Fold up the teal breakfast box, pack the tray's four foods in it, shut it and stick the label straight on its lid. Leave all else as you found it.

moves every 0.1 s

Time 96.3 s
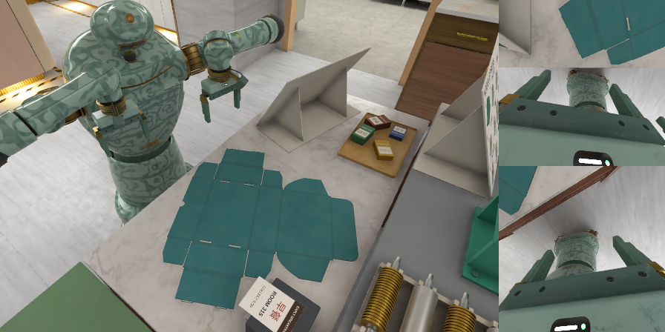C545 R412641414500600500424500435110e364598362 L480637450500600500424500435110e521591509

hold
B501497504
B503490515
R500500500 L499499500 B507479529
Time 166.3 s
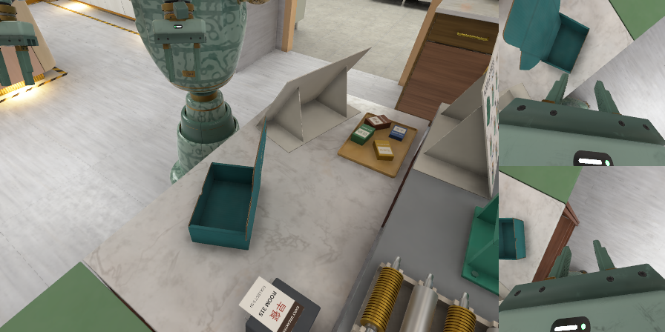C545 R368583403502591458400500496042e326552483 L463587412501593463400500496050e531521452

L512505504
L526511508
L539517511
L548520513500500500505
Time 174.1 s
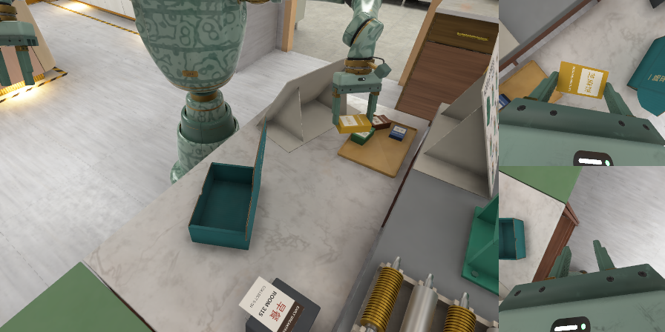C545 R368583403502591458400500496042e326552483 L568615409503594466400501494083e585559498

L438487504
L437490511500502500500e496495484
L437493516e495494483
L438495519500501500500e493494480
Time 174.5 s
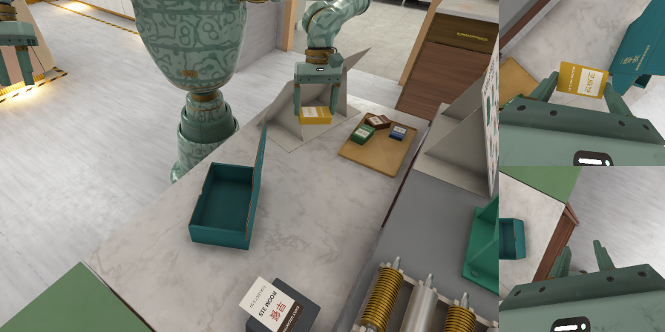C545 R368583403502591458400500496042e326552483 L541611414501594466400501500083e583557491

L438498520500501501500e490493475
L437499516500501501500e485493467
L436501511500501500500e477494457
L437505498500503500500e469493451
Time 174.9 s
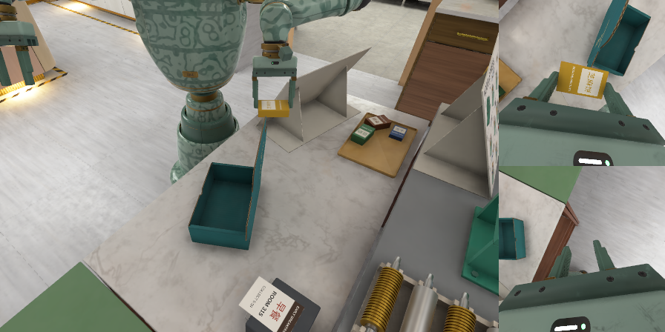C545 R368583403502591458400500496042e326552483 L514611421500594466400501502083e576554477

L441510483500504501500
L452516466500505501500
L464519453500506501500
L475520446500506501500
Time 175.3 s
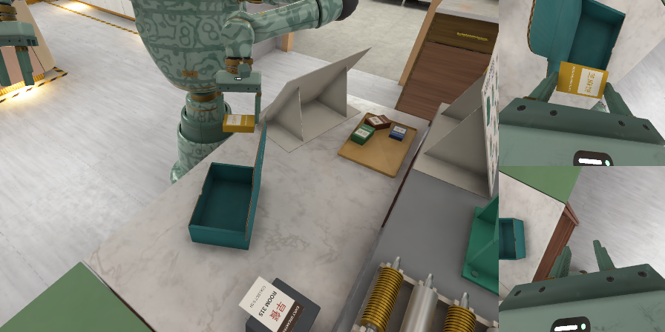C545 R368584403502591458400500496042e326552483 L495616411498594467400500508083e559555457

L482522443500505500500
L486527443499505500500
L488533448499504500500
L492541457
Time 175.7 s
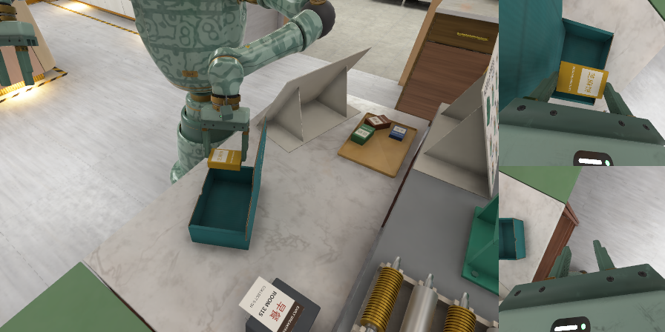C545 R368583403502591458400500496042e326552483 L486627387495595468401500516083e543564447

L495546467498501501500
L499541477
L501529486
L502515493
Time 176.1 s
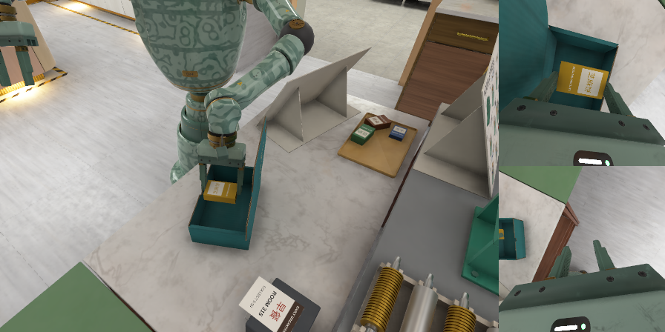C545 R368583403502591458400500496042e326552483 L483645374494594467402499517083e533575445

L503505498
hold
L502499500
hold
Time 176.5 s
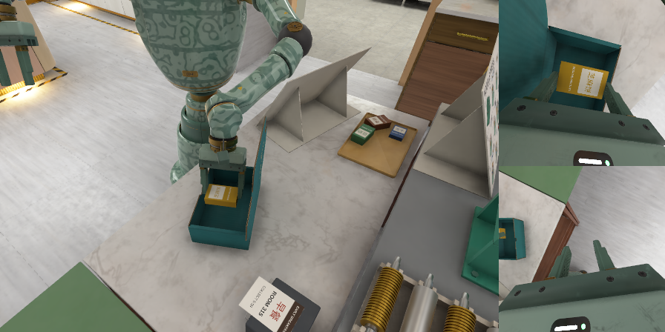C545 R368583403502591458400500496042e326552483 L483647373494594466401499517083e532575445

hold
L501511500e495503498
L501525500
L501536501
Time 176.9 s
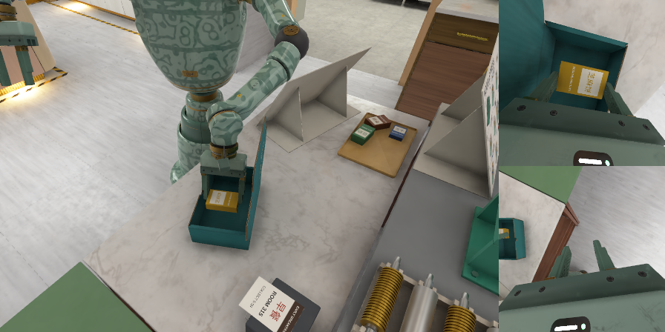C545 R368583403502591458400500496042e326552483 L483655373494594466401499517083e530577445

L500540501
L501533501
L500524501500501499500
L500517501
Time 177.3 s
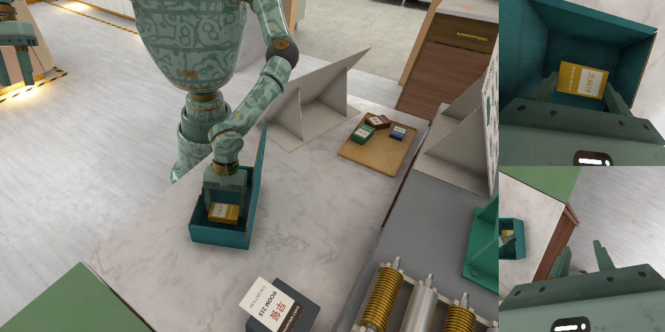C545 R368583403502591458400500496042e326552483 L484667373494594467402500518083e525586446

L500513501
hold
L500501500500500500509
hold
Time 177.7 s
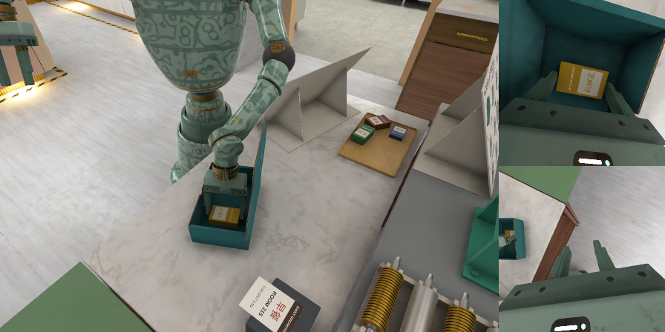C545 R368583403502591458400500496042e326552483 L483671373494594467402500518092e523588446

hold
hold
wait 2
L501485502
L501469504
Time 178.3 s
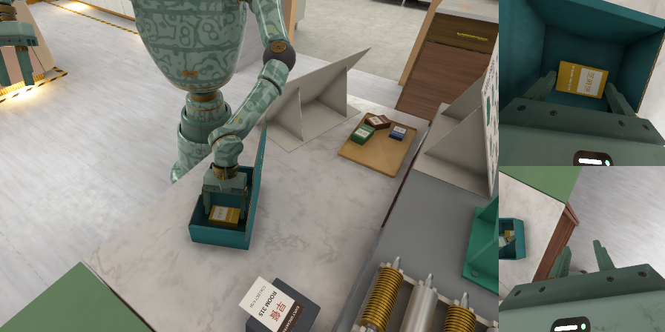C545 R368584403502591458400500496042e326552483 L483669374494594467402500518092e524587446

L501453505e524471496
L501443507e525466497
L501437508e524464499
L502436511500500501500e524465502
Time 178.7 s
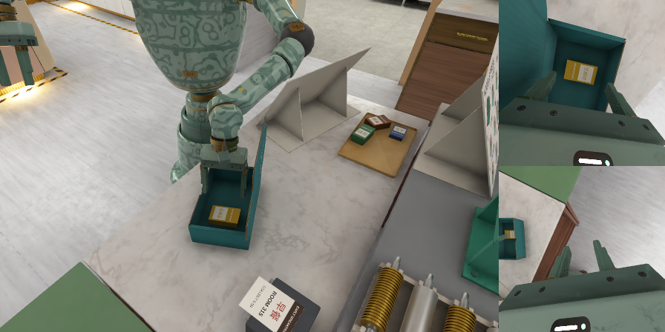C545 R368583403502591458400500496042e326552483 L484646376494594466402500518092e535573445

L504439521
L506444532
L508454544
L511464553501500499497
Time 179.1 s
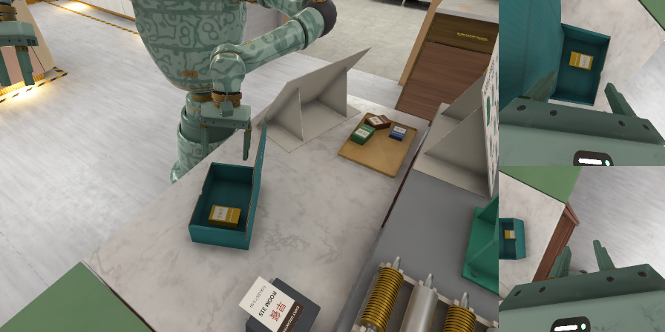C545 R368583403502591458400500496042e326552483 L486623389493594466402500518092e548560450

L516472557501500499496
L524477556501499500500
L538486548502495501500
L551496537502491501497
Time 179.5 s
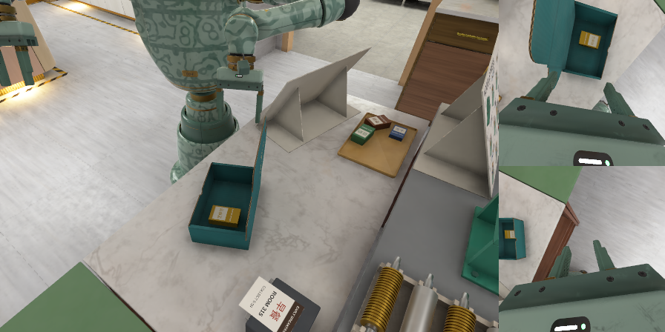C545 R368583403502591458400500496042e326552483 L497613411494594466401499515088e565555463

L560505524503487502500
L564512514503484502500
L565517506503484502500
L564519502503485502497
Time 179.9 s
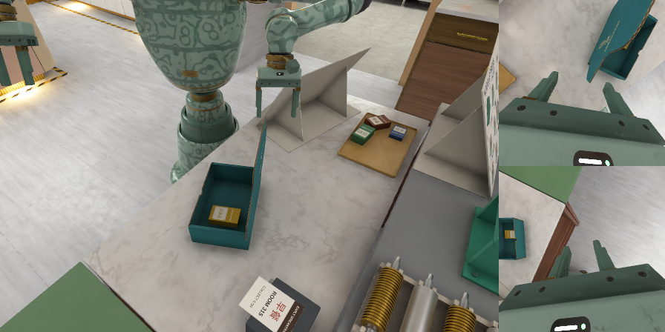C545 R368583403502591458400500496042e326552483 L523618418498595468400496494085e579558482

L564519500502486502496
L564518500502486501500
L564518501502486501500
L564518500502486501497
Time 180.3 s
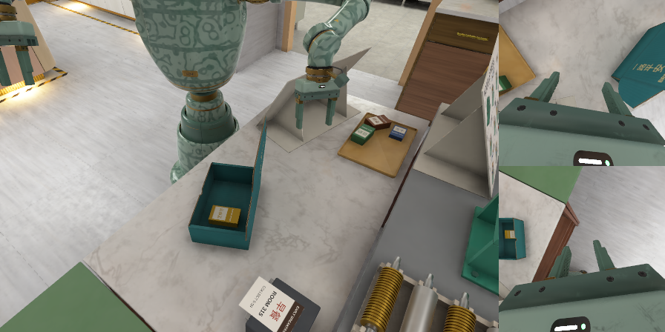C545 R368583403502591458400500496042e326552483 L551626417501596472404493473081e584560495

L563518500502486502500
L563518502501486502500
L562518507501486501500
L561516513502484501497
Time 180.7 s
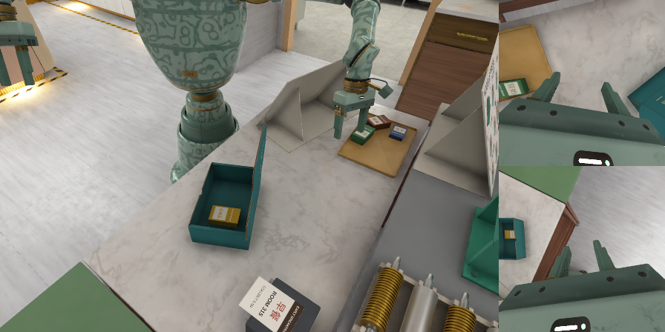C545 R368583403502591458400500496042e326552483 L578634418504597475412492454078e586560501

L559514522502481502500
L555513530503478503497
L550510538504473504500
Re500500501 L544507544504468504500e503501523
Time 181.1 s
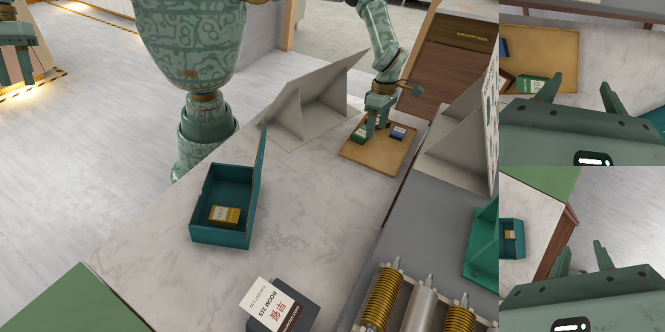C545 R368583403502591458400500496042e326552483 L602640430507598481432491427072e587560507

L538505552504465504500e503501529
L532504557504465505497e502499532
L528502561505467505500e500496532
L526501561505468505500e499497530
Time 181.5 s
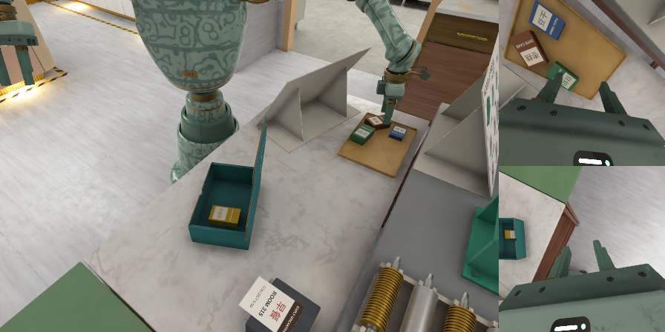C545 R368583403502591458400500496042e326552483 L617642453507599491478493403069e587559520

L524504560505467505500
L522509556504468504497
L518522544503477503496
L513535531502486502500
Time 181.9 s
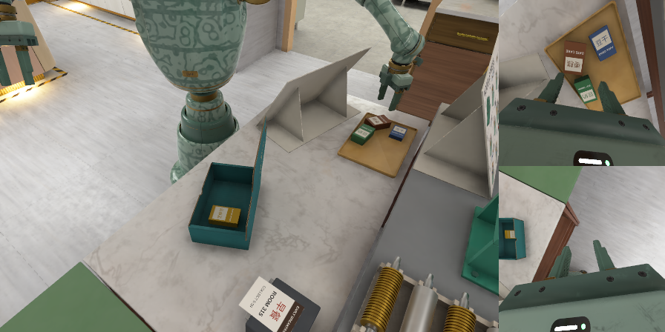C545 R368583403502591458400500496042e326552483 L626647476502600499522498402065e587558528

L507537515
L502530504
L500516500
hold
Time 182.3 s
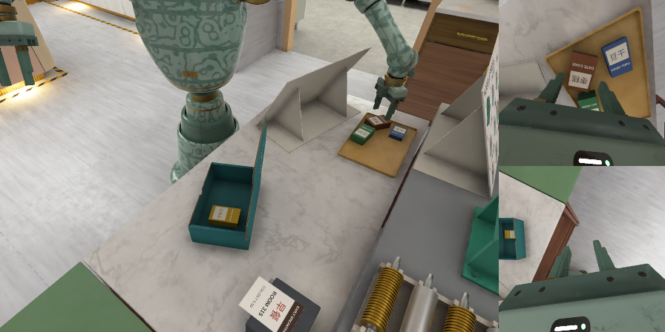C545 R368583403502591458400500496042e326552483 L628659480501600500526500404065e587561522

L500499501500500500503
hold
L500500500500500500497
hold
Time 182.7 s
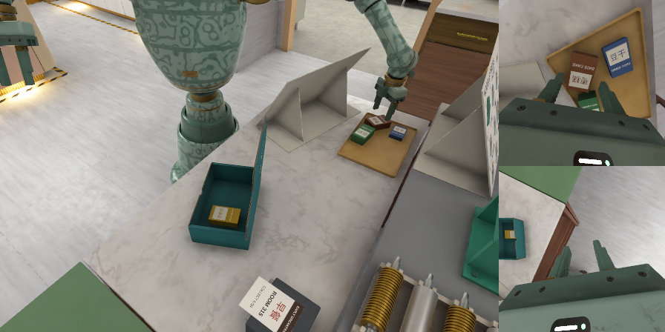C545 R368583403502591458400500496042e326552483 L628659481501600500526500404065e587561522

hold
hold
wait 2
L500508500500499500503
L500517500
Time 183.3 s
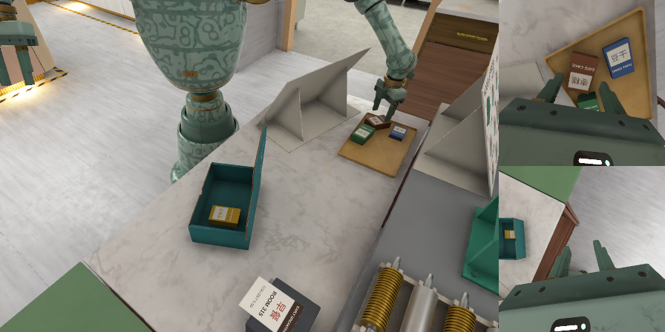C545 R368583403502591458400500496042e326552483 L628662481501600500527500404068e587561521

L500522499500500500497
L500521499
L500516500500500500497
L500510501
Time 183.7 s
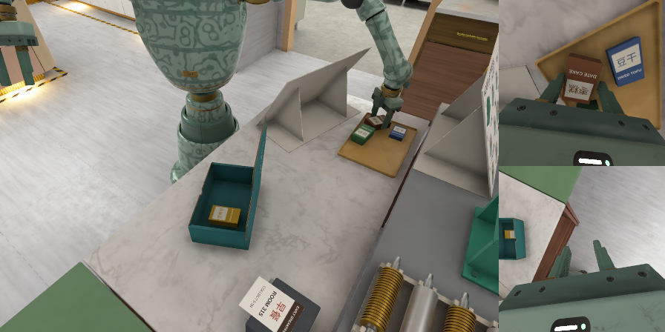C545 R368583403502591458400500496042e326552483 L628670480501600501527500404062e587564512

L500504501500500499497
hold
hold
L500500500500500500497
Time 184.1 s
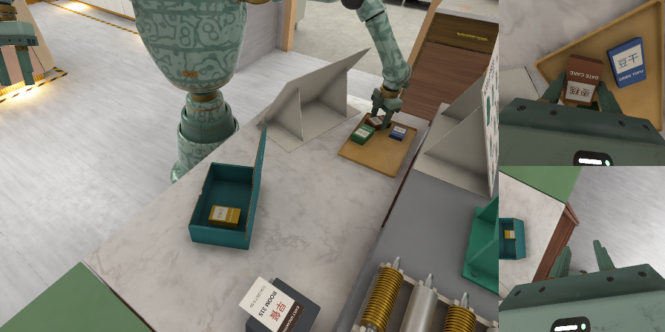C545 R368583403502591458400500496042e326552483 L628671481502600501527500404056e587564511

hold
L500500500500500500497
hold
hold
L500499500500500500497
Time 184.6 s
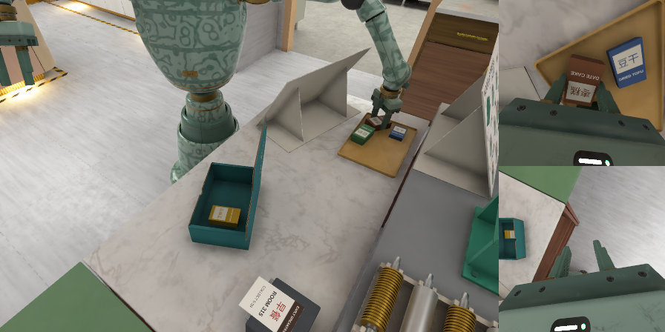C545 R368583403502591458400500496042e326552483 L628671480502600501527500404054e587564511

hold
hold
Re500500499 L499486501e501493512
L498471501500500501500e503486526
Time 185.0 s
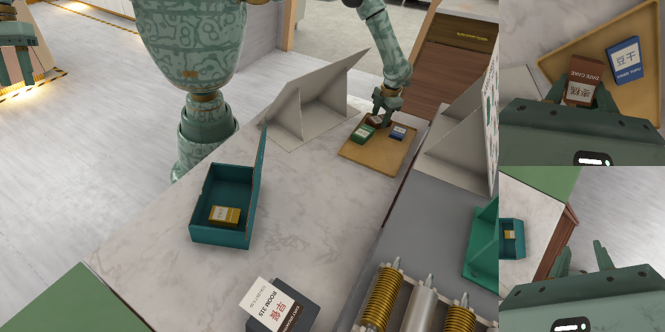C545 R368583403502591458400500496042e326552483 L628667480502600501527500404052e587563513

Re500498500 L497455499500500501496e501482534
L493447492500502500509
L489455486500513500497
L485469480500525500500
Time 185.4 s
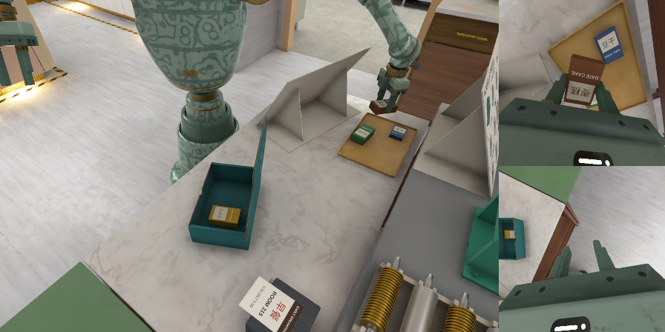C545 R368583403502591458400500496042e326552483 L625649477502600500520500402051e587556526

L480482475500532501509
L477489471500535501497
L474493468500537500509
L474494467500537500509e501507488
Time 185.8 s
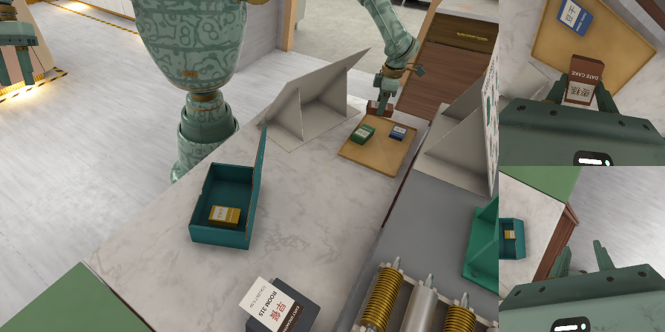C545 R368583403502591458400500496042e326552483 L614643463502600499463500407050e587556524

L474495467500536500500
L474495467500535501497
L473494468500536501496
L472493470500536500509
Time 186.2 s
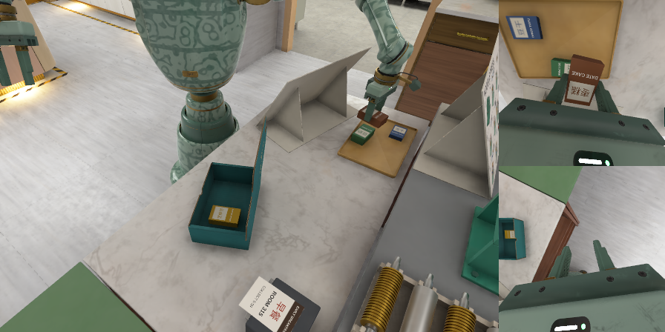C545 R368583403502591458400500496042e326552483 L603641449501600499420500440049e587558516

L471493472500536500500
L470493474500536500500
L469492476500536500500
L469491478500535500500
